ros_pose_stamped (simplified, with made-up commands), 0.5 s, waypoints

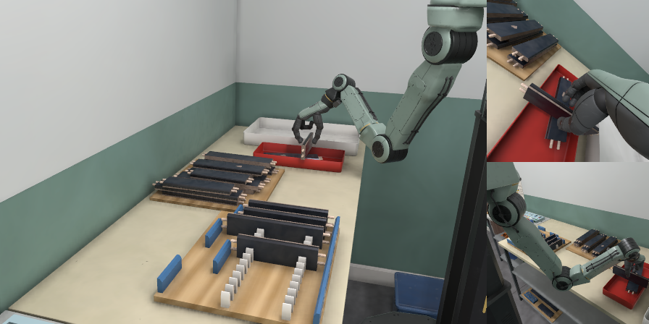R 471 -394 922, 0 0 -100, 99 -11 0, 37, tips 20 27 148, 31 83 150, 8 84 150, -13 49 80. Base. Camera 416 1432 1443, 16 -93 -33, -98 -18 2
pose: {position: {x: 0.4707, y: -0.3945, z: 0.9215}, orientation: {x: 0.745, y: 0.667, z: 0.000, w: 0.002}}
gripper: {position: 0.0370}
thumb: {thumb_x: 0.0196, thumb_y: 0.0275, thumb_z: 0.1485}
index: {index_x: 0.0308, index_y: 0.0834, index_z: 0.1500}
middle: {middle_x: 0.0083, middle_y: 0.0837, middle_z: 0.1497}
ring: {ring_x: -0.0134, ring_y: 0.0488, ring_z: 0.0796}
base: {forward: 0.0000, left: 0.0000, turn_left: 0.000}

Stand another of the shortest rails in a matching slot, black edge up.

pose: {position: {x: 0.4705, y: -0.3953, z: 0.9215}, orientation: {x: 0.745, y: 0.667, z: 0.000, w: 0.002}}
gripper: {position: 0.0000}
thumb: {thumb_x: 0.0196, thumb_y: 0.0406, thumb_z: 0.1486}
index: {index_x: 0.0309, index_y: 0.0700, index_z: 0.1502}
middle: {middle_x: 0.0083, middle_y: 0.0700, middle_z: 0.1498}
ring: {ring_x: -0.0134, ring_y: 0.0488, ring_z: 0.0797}
